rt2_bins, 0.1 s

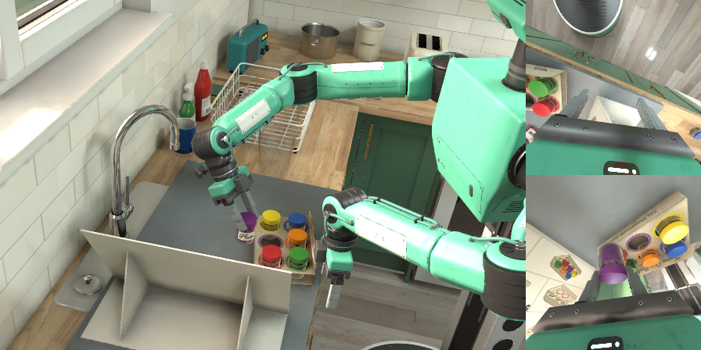R 638 -46 161, -41 37 -83, -67 -75 -1, 47. L 507 200 164, 1 0 -100, 20 98 0, 90. Base. Camera 935 1098 1071, -23 -81 -55, -97 21 9

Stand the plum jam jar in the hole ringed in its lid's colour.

0 119 125 129 128 128 143 172 128 128 128 128 128 128 46 128 128 128
